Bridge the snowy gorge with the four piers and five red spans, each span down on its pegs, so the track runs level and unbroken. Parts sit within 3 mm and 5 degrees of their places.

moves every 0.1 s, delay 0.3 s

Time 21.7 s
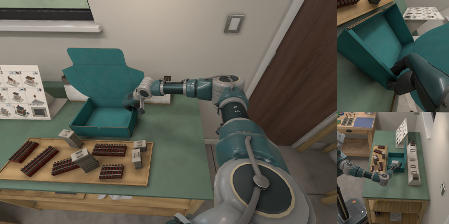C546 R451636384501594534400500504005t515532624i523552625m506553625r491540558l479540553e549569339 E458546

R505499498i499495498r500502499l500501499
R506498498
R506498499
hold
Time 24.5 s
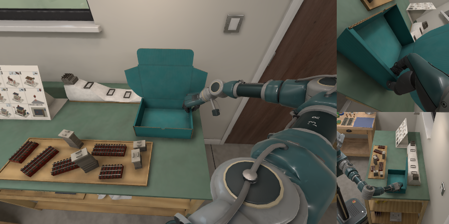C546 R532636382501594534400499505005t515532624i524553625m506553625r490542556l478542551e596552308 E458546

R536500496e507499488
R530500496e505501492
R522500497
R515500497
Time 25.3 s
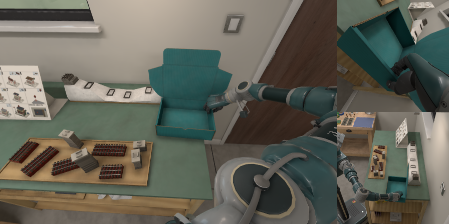C546 R558636380501594534400499505005t515533624i524553626m505553625r490543556l478542551e603551297 E458546

Rt500505499i500497499m500497499
Rt500501500i500500501m500500501
Rt500499500i500501500m500501500
Rt500499500i499502500m500502500
Rt500498499i500503499m500502499
Rt500498500i500506501m500503500
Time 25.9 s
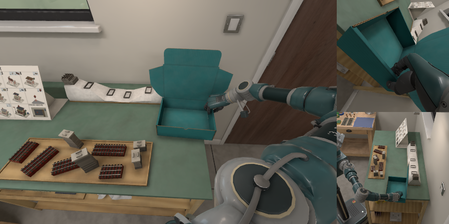C546 R559636380501594534400500504007t515532625i524555627m505553626r490543556l478542551e603551297 E458546

Rt500492500i500513498m500511500r500498504l500499503
Rt500493500i500514500m500511500r500499503
Rt501497500i500508499m501509500r500498507l501498506
Rt501502500l500499503
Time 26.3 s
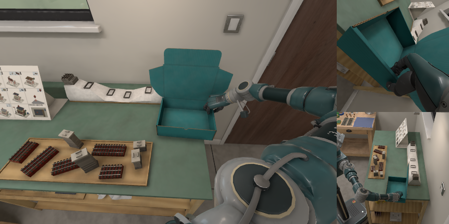C546 R559636380501594534400500504013t514529624i523558627m505556625r490543556l478542551e603551297 E458546

Ri500499499r500500504
Rt500502500r500500502l500500502
Rr500500502
hold
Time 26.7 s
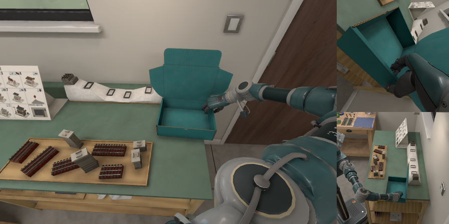C546 R558636380501594534400500504028t515525624i523568626m506567625r490540563l478540556e603551297 E458546

Rl501500502
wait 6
R499487499t500494500i500506500m500506500
R497474499500499500500t500488500i500512500m500512500
R488467497499499500500t500484500i500516500m500516500
R476467495496498500500t500485500i500515500m500515500
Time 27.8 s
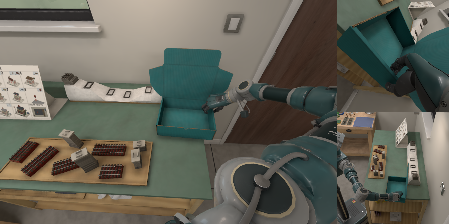C546 R558636380501594534400500504026t515526624i523567625m506567625r490541566l479540559e603551297 E458546

R460478493493497500500t500490500
R448490492491496500500
R444497490491496500500
R444499488491496500500
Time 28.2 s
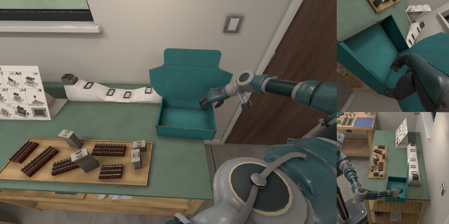C546 R553624379500595532400500503059t515510624i523584625m506584625r490541566l479540559e604548295 E458546

R446499483492496500500
R447498479492497499500
R450498474492497499500
R452497471493497500500
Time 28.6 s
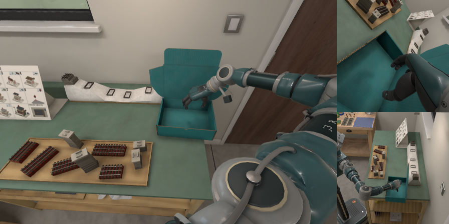C546 R530622375499598518400500497068t515505624i523588625m506588625r490541566l479540559e598550305 E458546

R454496467493497500500
R455496464493497500500
R457496463493497499500
R459496461493497499500
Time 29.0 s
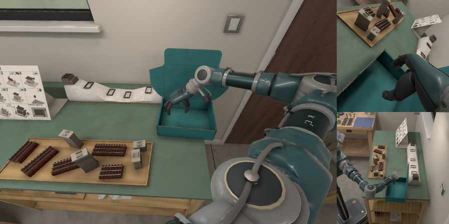C546 R508621364500600507400500492068t515505624i523588625m506588625r490541566l479540559e592554313 E458546

R461495459493497500500
R462494458493497500500
R464494457493497499500
R466494455494497499500e479509515
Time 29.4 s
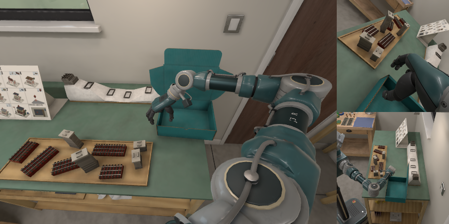C546 R490620348501600496401501487068t515505624i523588625m506588625r490541566l479540559e585558320 E458546

R469496454494497499500e479507514
R473499456494497499500e479507513
R481506468
R488511481498499500500
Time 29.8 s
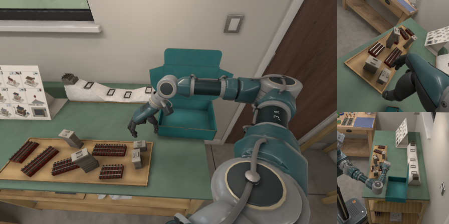C546 R474617329503599486402500483068t515505624i523588625m506588625r490541566l479540559e576563327 E458546

R495509490
R499503496
R500500498
hold
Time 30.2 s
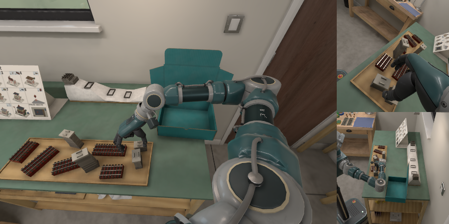C546 R466619315504598480402500480068t515505624i523588625m506588625r490541566l479540559e568566332 E458546

R500501499t500503500i500497500m500497500
R500506498t500506500i500495500m500495500
R499513497i500495500m500495500
R499521496t500505500i500495500m500495500
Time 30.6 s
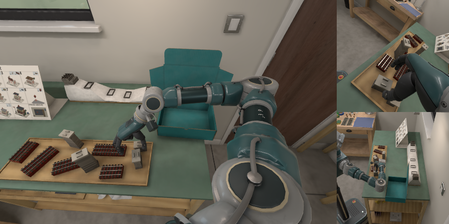C546 R465620315504598480402500480068t515505624i523588625m506588625r490541566l479540559e568567332 E458546

R499525496t500504500i500495500m500495500
R500527497t500504500i500495500m500495500
R500525499t500504500i500495500m500495500
R500520499t500504500i500495500m500495500
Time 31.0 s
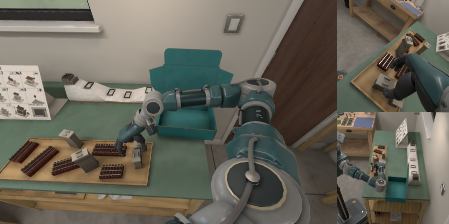C546 R465626314504598480402500480057t515511624i523583625m506583625r490541566l479540559e567569332 E458546

R500514498t500504500i500495500m500495500
R500507498t500504500i500495500m500495500
R500502499t500504500i500495500m500495500
Rt500504500i500495500m500495500
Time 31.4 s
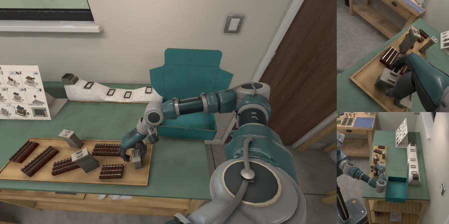C546 R465637314504598480402500479045t515516624i523576625m506576625r490541566l479540559e566572332 E458546

Rt500504500i500495500m500495500
Rt500505500i500495500m500495500
Rt500505500i500495500m500495500
Rt500505500i500495500m500495500
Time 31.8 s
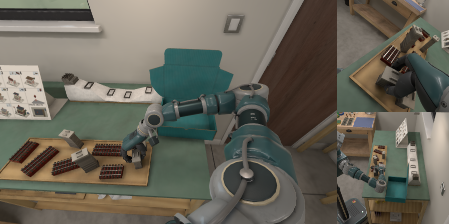C546 R465639314504598480402500479034t515521625i523569625m506570625r490541566l479540559e566573332 E458546

Rt500501500i500495500m500499500
Rt500505499i500498499m500498499
Rt501514496i499496498m500495497r500500498l500500498
Rt502521494i499493497m500492496r500500497
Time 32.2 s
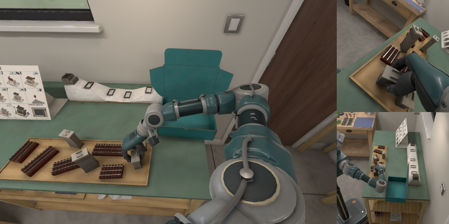C546 R465639314504598480402500479025t515524625i523564626m506564626r490541566l479540559e566573332 E458546

Rt502521494i499491497m499491496l500500497
Ri499490497r500500497
Rr500500497l501501498
Rm500490497l501501498
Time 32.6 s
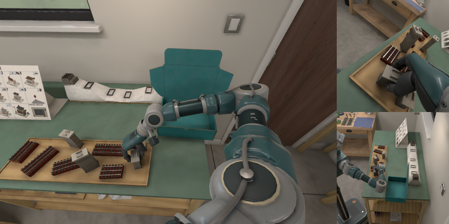C546 R465639314504598480402500479022t516527624i523564625m507564625r490541564l479540558e566573332 E458546

Rr500500497l500501498
R500498498
R500488498t501520494r500501497l500500498
R500476499
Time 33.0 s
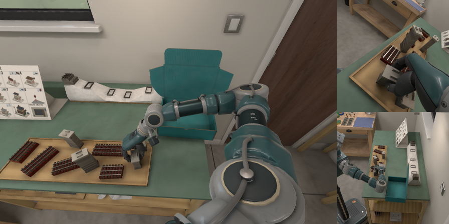C546 R465639314504598480402500479022t516527624i524563625m506564625r490541560l479541555e566573332 E458546

R500467500500505500500r499501498l500501498
R501462500499510500500
R502460502500515500500
R502461504500517500500r500502499l500500499
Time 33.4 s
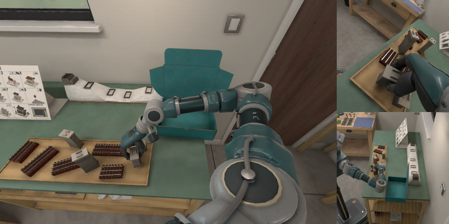C546 R465632314504598480402500480022t515527624i524563625m507564625r491541557l479541552e567571332 E458546

R503463506500518500500
R504464508500518500500
R504464510500518500500
R504464512500518500500
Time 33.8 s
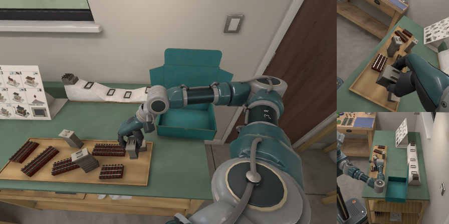C546 R465615316499598479400500503022t515527624i524563625m507564625r490543556l478542551e571565330 E458546

R505465513500518500500
R506466515500518500500
R506467516500518500500
R506467517500518500500e503490499
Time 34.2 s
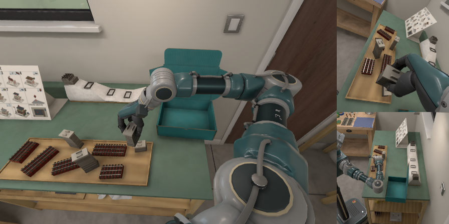C546 R467599321493598481405500530022t515527624i524563625m507564625r490543556l478542551e576561328 E458546

R506468518500518500500
R507469519500518500500
R508470519500518500500
R509470519500518500500
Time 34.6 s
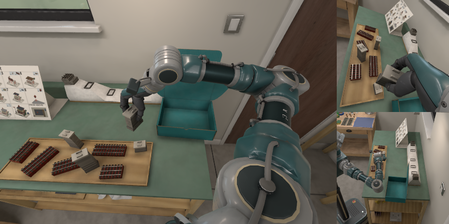C546 R470586329488598483416500555022t515527624i524563625m507564625r490543556l478542551e577557327 E458546

R511471520500518500500
R514472520500518500500
R517474520500518500500
R519475520501518500500
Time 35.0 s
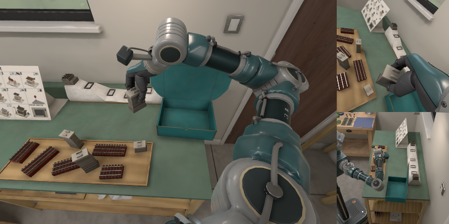C546 R473573339484598486435500576022t515527624i524563625m507564625r490543556l478542551e576555328 E458546

R522478519501518499500
R524480518500518499500
R527483518500518500500
R529486516500518500500
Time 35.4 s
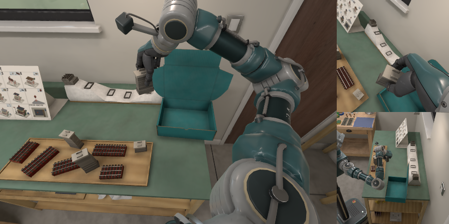C546 R481562349481598491458499591022t515527624i524563625m507564625r490543556l478542551e575553328 E458546

R531490514500518500500
R529493512500516500500
R523495509500513499500
R516497505501509499500
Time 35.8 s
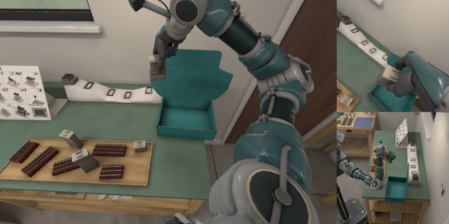C546 R493555357479598496484500599022t515527624i524563625m507564625r490543556l478542551e577552327 E458546

R508499502t503520494m499490495
R503499499500501500500
R500499498
hold
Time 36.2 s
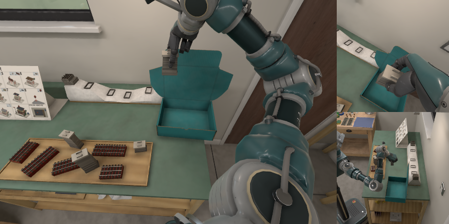C546 R502554361479598501501500600022t515527624i524563625m506564625r490543556l478542551e581552324 E458546

hold
hold
hold
R500499497t500520494i498490497m500491497
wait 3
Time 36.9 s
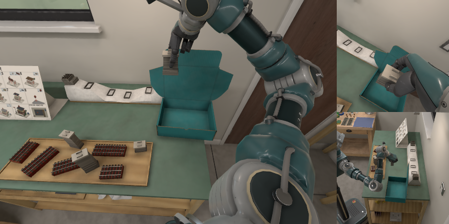C546 R502554362479598500501500600022t517526624i524563625m506563625r490543556l478542551e581552324 E458546

B503503503
B512511510
B524522520
B534531528
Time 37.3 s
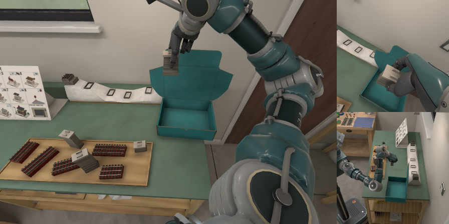C546 R502554361479598500501500600022t516527624i523563625m506563625r490543556l478542551e581552324 E458546

B538536533
B537535532
B530528526
B519518516
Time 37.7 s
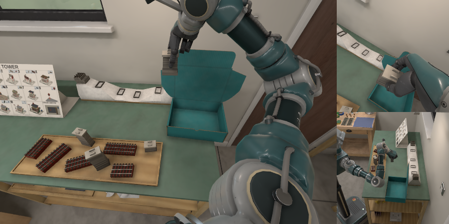C546 R501554361479598500501500600022t516527624i523563625m506563625r490543556l478542551e578552325 E458546

B507507506
B506504502
B515509505
B528519511
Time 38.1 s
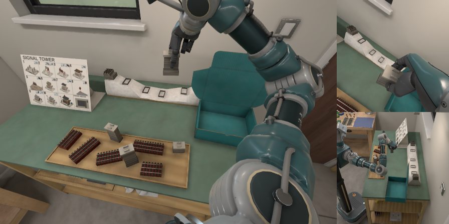C546 R503554361480598500501500600022t516527624i523563625m506563625r490543556l478542551e584552323 E458546

B539527517
B546533520
B550535521
B551536520
